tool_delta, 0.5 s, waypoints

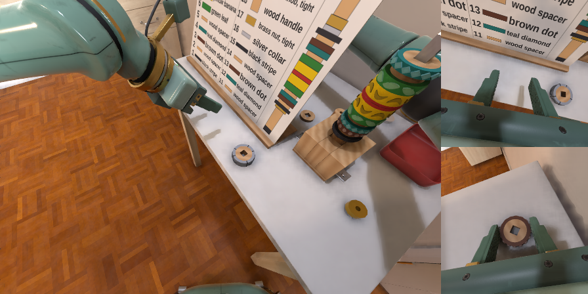R 174 306 604, -29 71 64, 91 1 41, 48. L -27 245 272, 53 76 37, 58 0 -82, 48. Base. Camera 1028, 0 85 53, 100 0 0

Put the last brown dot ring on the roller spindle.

R514466306530500470490 L500500500
